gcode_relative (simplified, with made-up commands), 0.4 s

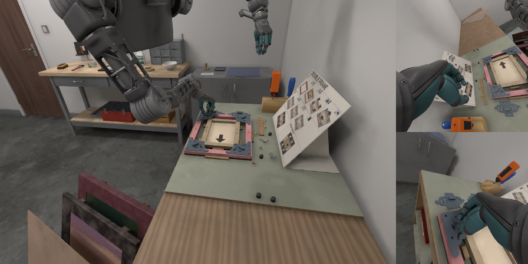R 161 242 897, 0 1 -100, 50 87 1, 7, tips 15 36 124, 24 58 125, 6 58 125, -10 42 57. L 379 400 1197, 1 0 -100, -58 82 0, 25, tips 15 -27 124, 23 -66 126, 6 -67 126, -10 -40 66. Base. Camera 598 -671 1392, -41 75 -52, 89 45 -5

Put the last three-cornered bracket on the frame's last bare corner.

T1 G91 G1 X0.1 Y0.1 Z-4.2 A0.0 B0.0 C0.0 S0.0
T2 G91 G1 X0.0 Y0.0 Z0.0 A0.0 B0.0 C0.0 S25.2
